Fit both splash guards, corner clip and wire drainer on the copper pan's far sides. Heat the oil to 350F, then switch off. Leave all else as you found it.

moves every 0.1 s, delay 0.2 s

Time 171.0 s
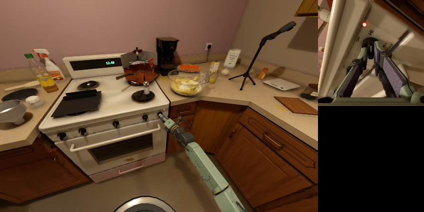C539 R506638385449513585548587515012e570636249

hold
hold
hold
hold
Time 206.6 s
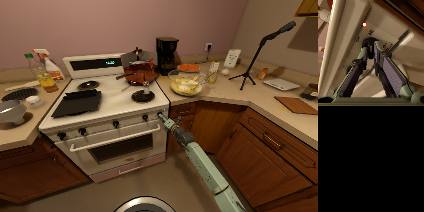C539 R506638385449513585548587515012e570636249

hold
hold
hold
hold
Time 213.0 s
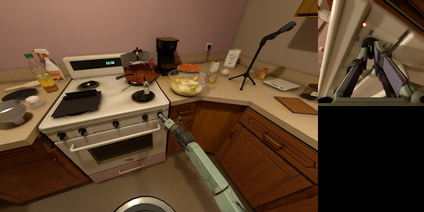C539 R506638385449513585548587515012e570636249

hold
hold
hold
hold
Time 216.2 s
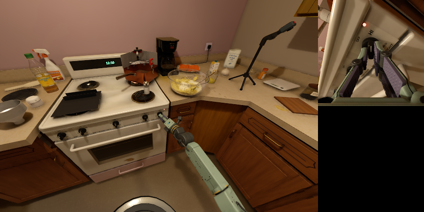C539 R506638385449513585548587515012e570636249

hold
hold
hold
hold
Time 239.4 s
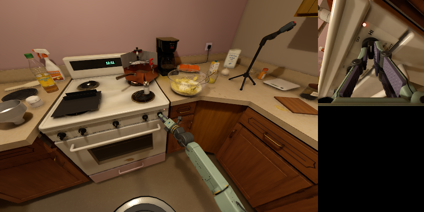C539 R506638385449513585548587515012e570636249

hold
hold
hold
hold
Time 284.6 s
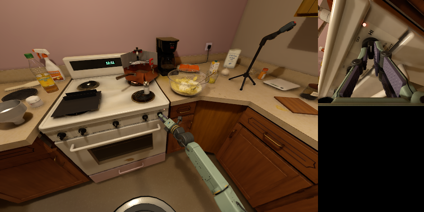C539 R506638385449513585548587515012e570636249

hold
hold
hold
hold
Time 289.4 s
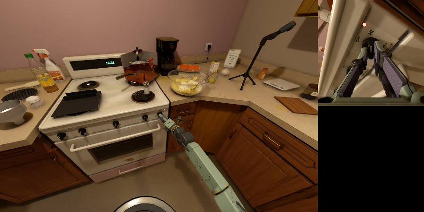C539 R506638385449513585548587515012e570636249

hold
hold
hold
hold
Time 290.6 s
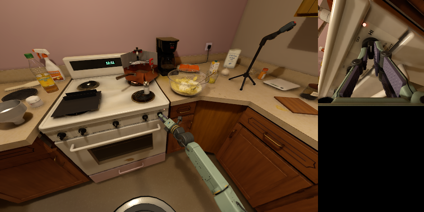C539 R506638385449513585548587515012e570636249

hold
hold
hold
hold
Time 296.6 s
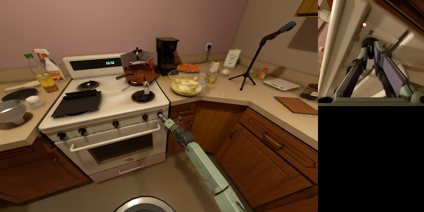C539 R506638385449513585548587515012e570636249

hold
hold
hold
hold
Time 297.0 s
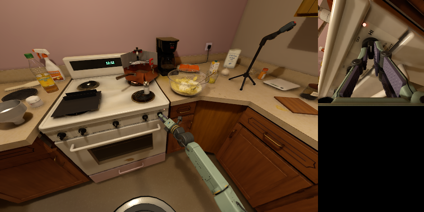C539 R506638385449513585548587515012e570636249

hold
hold
hold
hold
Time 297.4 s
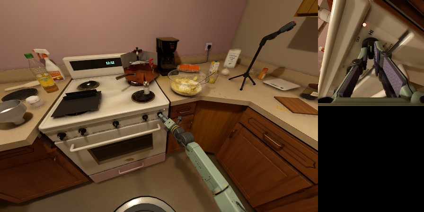C539 R506638385449513585548587515012e570636249

hold
hold
hold
hold
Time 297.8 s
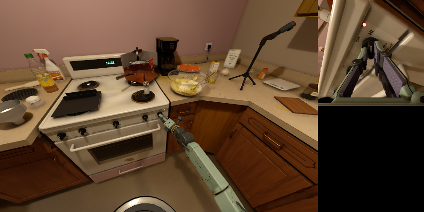C539 R506638385449513585548587515012e570636249

hold
hold
hold
hold
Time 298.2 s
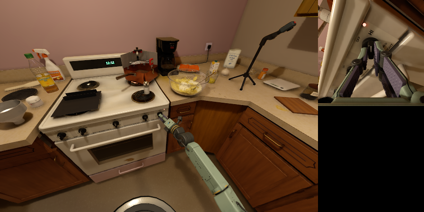C539 R506638385449513585548587515012e570636249

hold
hold
hold
hold
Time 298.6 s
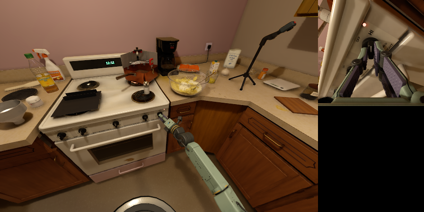C539 R506638385449513585548587515012e570636249

hold
hold
hold
hold
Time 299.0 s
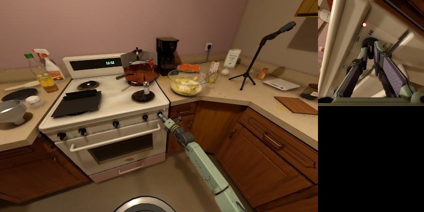C539 R506638385449513585548587515012e570636249

hold
hold
hold
hold
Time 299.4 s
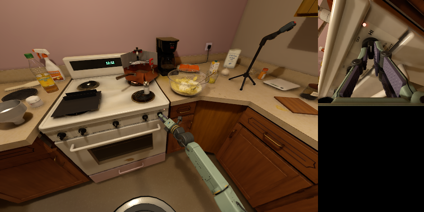C539 R506638385449513585548587515012e570636249

hold
hold
hold
hold
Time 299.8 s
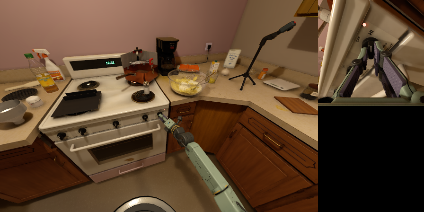C539 R506638385449513585548587515012e570636249

hold
hold
hold
hold
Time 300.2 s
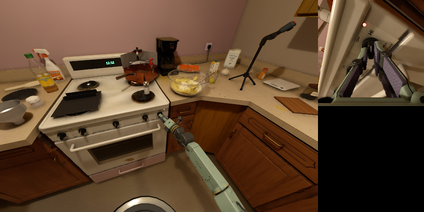C539 R506638385449513585548587515012e570636249

hold
hold
hold
hold
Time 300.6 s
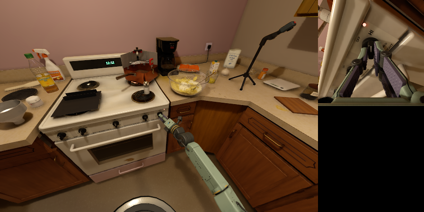C539 R506638385449513585548587515012e570636249

hold
hold
hold
hold
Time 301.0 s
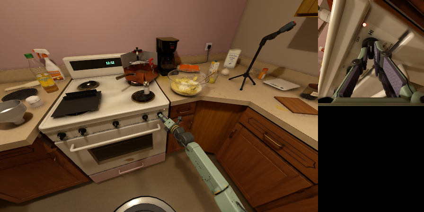C539 R506638385449513585548587515012e570636249

hold
hold
hold
hold
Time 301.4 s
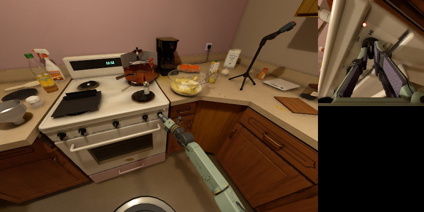C539 R506638385449513585548587515012e570636249

hold
hold
hold
hold
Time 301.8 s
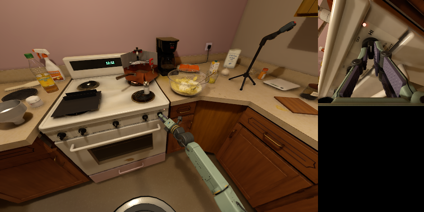C539 R506638385449513585548587515012e570636249

hold
hold
hold
hold
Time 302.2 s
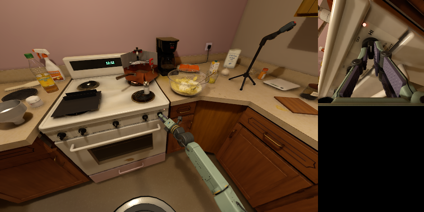C539 R506638385449513585548587515012e570636249

hold
hold
hold
hold
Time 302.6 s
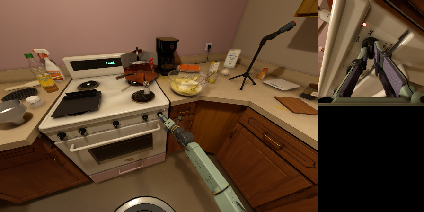C539 R506638385449513585548587515012e570636249

hold
hold
hold
hold
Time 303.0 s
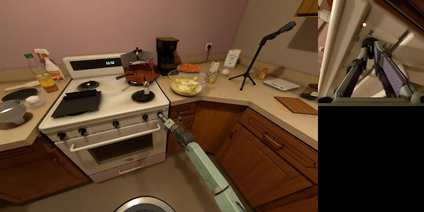C539 R506638385449513585548587515012e570636249

hold
hold
hold
hold
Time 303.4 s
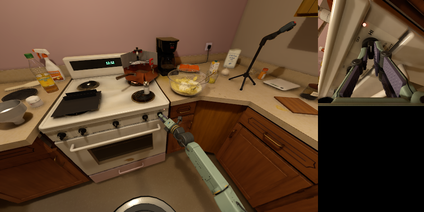C539 R506638385449513585548587515012e570636249

hold
hold
hold
hold
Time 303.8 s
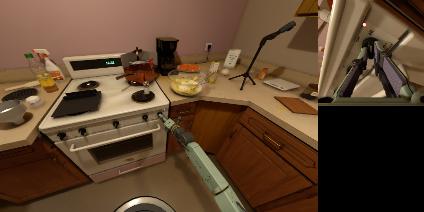C539 R506638385449513585548587515012e570636249

hold
hold
hold
hold
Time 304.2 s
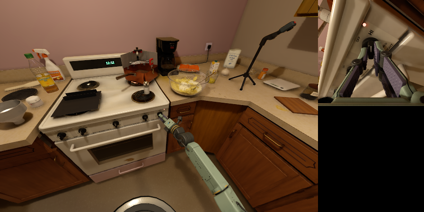C539 R506638385449513585548587515012e570636249

hold
hold
hold
hold
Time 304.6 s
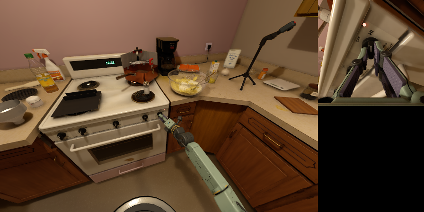C539 R506638385449513585548587515012e570636249

hold
hold
hold
hold
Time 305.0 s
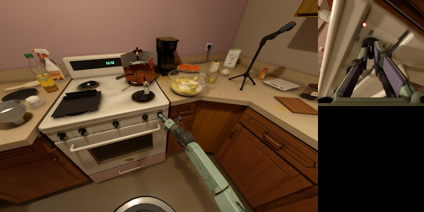C539 R506638385449513585548587515012e570636249

hold
hold
hold
hold
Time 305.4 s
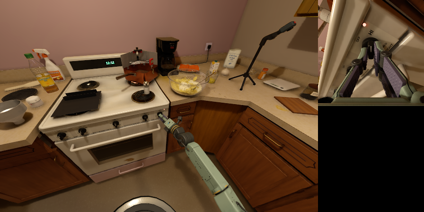C539 R506638385449513585548587515012e570636249

hold
hold
hold
hold
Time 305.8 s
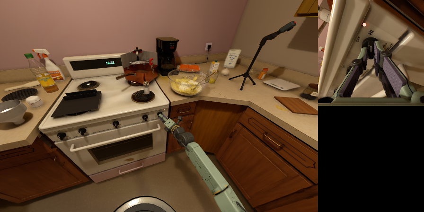C539 R506638385449513585548587515012e570636249

hold
hold
hold
hold
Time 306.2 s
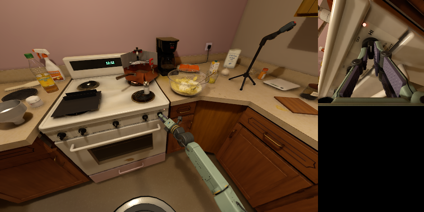C539 R506638385449513585548587515012e570636249

hold
hold
hold
hold
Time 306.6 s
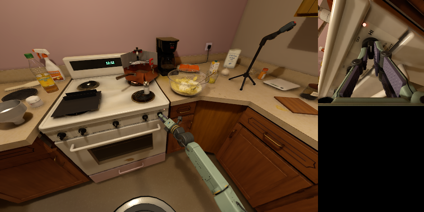C539 R506638385449513585548587515012e570636249

hold
hold
hold
hold
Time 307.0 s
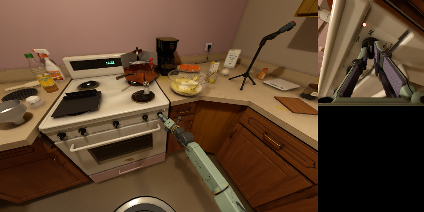C539 R506638385449513585548587515012e570636249

hold
hold
hold
hold
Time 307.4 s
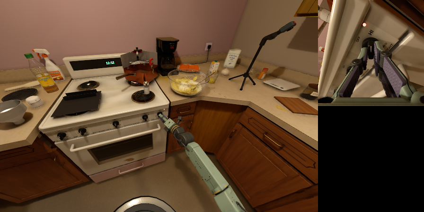C539 R506638385449513585548587515012e570636249

hold
hold
hold
hold
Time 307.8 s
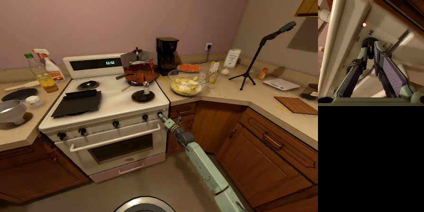C539 R506638385449513585548587515012e570636249

hold
hold
hold
hold
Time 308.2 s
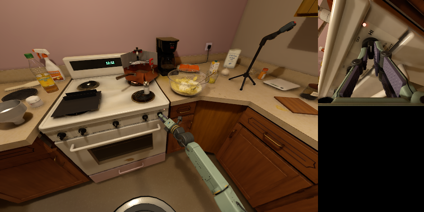C539 R506638385449513585548587515012e570636249

hold
hold
hold
hold
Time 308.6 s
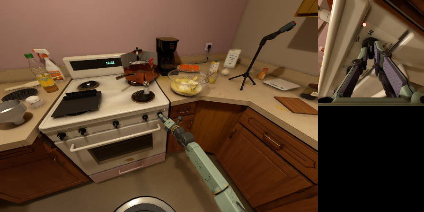C539 R506638385449513585548587515012e570636249

hold
hold
hold
hold
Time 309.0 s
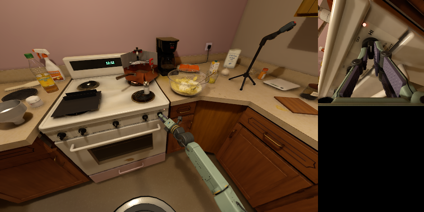C539 R506638385449513585548587515012e570636249

hold
hold
hold
hold
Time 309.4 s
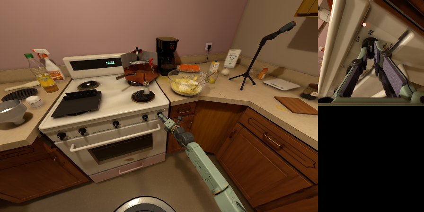C539 R506638385449513585548587515012e570636249

hold
hold
hold
hold
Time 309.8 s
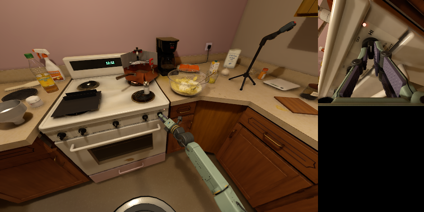C539 R506638385449513585548587515012e570636249

hold
hold
hold
hold
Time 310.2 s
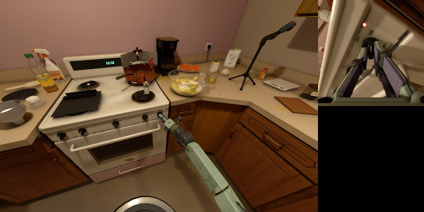C539 R506638385449513585548587515012e570636249

hold
hold
hold
hold
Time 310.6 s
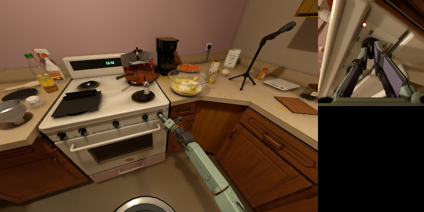C539 R506638385449513585548587515012e570636249

hold
hold
hold
hold
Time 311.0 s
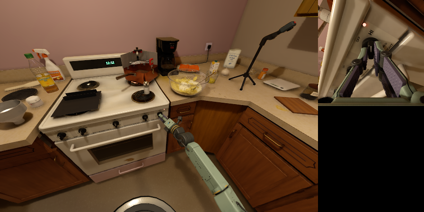C539 R506638385449513585548587515012e570636249

hold
hold
hold
hold
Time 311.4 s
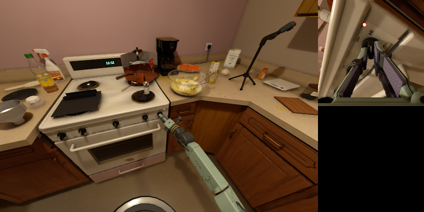C539 R506638385449513585548587515012e570636249

hold
hold
hold
hold
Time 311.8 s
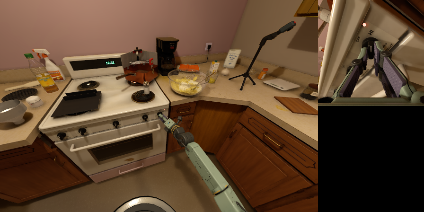C539 R506638385449513585548587515012e570636249

hold
hold
hold
hold
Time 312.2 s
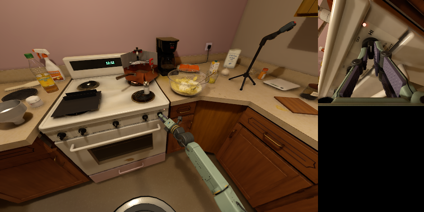C539 R506638385449513585548587515012e570636249

hold
hold
hold
hold
